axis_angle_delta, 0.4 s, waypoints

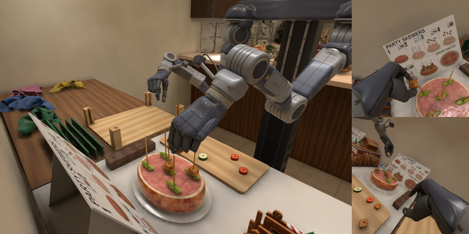R 439 -328 184, 32 37 -87, 84 30 44, 21, tips 15 22 125, 15 72 125, 7 43 74, -10 40 66, -22 39 59. L 679 39 219, 0 -31 -95, -100 0 0, 10, tips 15 -29 124, 15 -64 126, 6 -44 66, -10 -42 59, -22 -40 54. Base. Camera 965 328 489, -62 -66 -43, -73 68 1

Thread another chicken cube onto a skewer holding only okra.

right position: 0.0 -0.1 0.0; gripper: 2.1; thumb: -0.1 0.0 0.0; index: 0.0 0.0 0.0; middle: 0.0 0.0 -0.1; ring: 0.0 0.0 0.0; little: 0.0 0.0 -0.1
left position: 0.3 -1.3 -2.1; rotation: 0.66 -0.06 0.75 0.1; gripper: 0.0; thumb: 0.0 -0.6 -0.1; index: 0.1 0.6 -0.1; middle: 0.0 0.0 0.0; ring: 0.0 0.0 0.0; little: 0.0 0.0 0.0
base: 0.0 0.0 0.0
